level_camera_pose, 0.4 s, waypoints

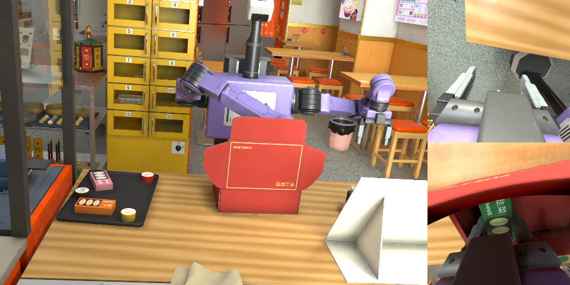R 251 599 1332, -1 100 1, -100 -1 -10, 54. L 641 485 1590, 1 100 0, -100 1 -4, 94. Base. Camera 650, 3 32 95, 100 -8 0
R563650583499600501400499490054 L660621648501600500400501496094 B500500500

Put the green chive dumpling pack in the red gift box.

R563657583499600500400499490048
